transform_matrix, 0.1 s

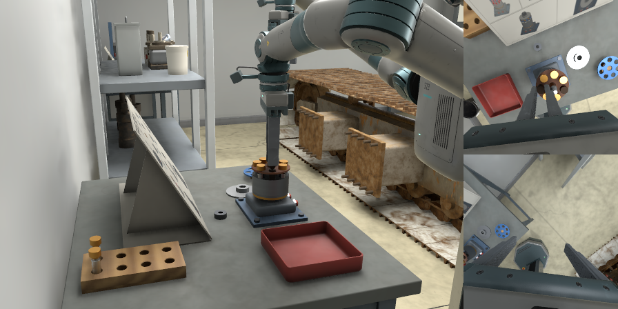R 442 -459 332, 0 0 -100, -64 -77 0, 128. L 552 57 153, -1 0 -100, -1 -100 0, 21. Base. Camera 703 1032 470, -5 -95 -30, -100 6 -1
right matrix: 0.765 -0.643 0.003 0.442 -0.643 -0.765 0.002 -0.459 0.001 -0.003 -1.000 0.332; gripper: 0.128
left matrix: 1.000 -0.013 -0.007 0.552 -0.013 -1.000 0.000 0.057 -0.007 0.000 -1.000 0.153; gripper: 0.021
base: 0.000 0.000 0.000

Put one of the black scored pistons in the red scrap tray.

right matrix: 0.766 -0.643 0.003 0.441 -0.643 -0.766 0.002 -0.459 0.001 -0.004 -1.000 0.333
left matrix: 1.000 -0.012 -0.004 0.551 -0.012 -1.000 -0.001 0.058 -0.004 0.001 -1.000 0.201; gripper: 0.012
